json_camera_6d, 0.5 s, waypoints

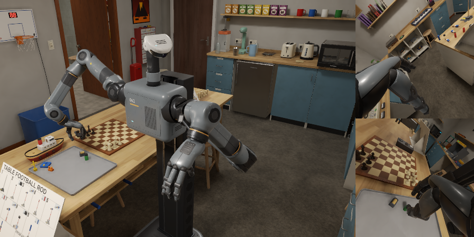R -598 112 1588, -2 91 42, 84 -21 49, 34, tips 17 22 124, 26 72 125, 6 72 124, -13 40 67. L 7 192 808, 0 91 42, 62 -33 72, 96, tips 17 13 122, 29 -106 123, 6 -107 125, -18 -107 121. Base. Camera 914, 0 -91 -42
{"right": {"position": [-0.598, 0.112, 1.588], "rotation": [-0.536, -0.367, 0.760, 0.844, -0.211, 0.493], "gripper": 0.034, "thumb": [0.017, 0.022, 0.124], "index": [0.026, 0.072, 0.125], "middle": [0.006, 0.072, 0.124], "ring": [-0.013, 0.040, 0.067]}, "left": {"position": [0.007, 0.192, 0.808], "rotation": [-0.788, -0.256, 0.559, 0.615, -0.327, 0.717], "gripper": 0.096, "thumb": [0.017, 0.013, 0.122], "index": [0.029, -0.106, 0.123], "middle": [0.006, -0.107, 0.125], "ring": [-0.018, -0.107, 0.121]}, "base": [0.000, 0.000, 0.000]}

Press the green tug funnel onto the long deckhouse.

{"right": {"position": [-0.557, 0.180, 1.609], "rotation": [-0.465, -0.372, 0.803, 0.885, -0.187, 0.426], "gripper": 0.034, "thumb": [0.017, 0.022, 0.124], "index": [0.026, 0.072, 0.125], "middle": [0.006, 0.072, 0.124], "ring": [-0.013, 0.040, 0.066]}, "left": {"position": [0.007, 0.192, 0.808], "rotation": [-0.788, -0.256, 0.560, 0.615, -0.327, 0.717], "gripper": 0.096, "thumb": [0.017, 0.013, 0.122], "index": [0.029, -0.106, 0.123], "middle": [0.006, -0.107, 0.125], "ring": [-0.018, -0.107, 0.121]}, "base": [0.000, 0.000, 0.000]}
